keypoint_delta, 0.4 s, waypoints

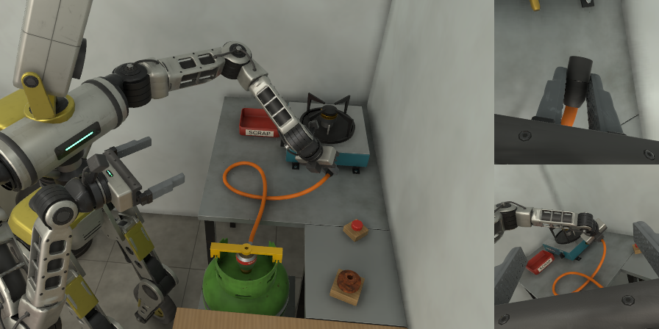R -162 587 637, 77 7 64, 63 10 -77, 110. L 263 923 965, 56 80 24, 77 -39 -51, 22. Base. Camera 1017, 1 68 73, 100 -1 0

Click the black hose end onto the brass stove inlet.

R500500500 L506537505475492568505481530 B500500500
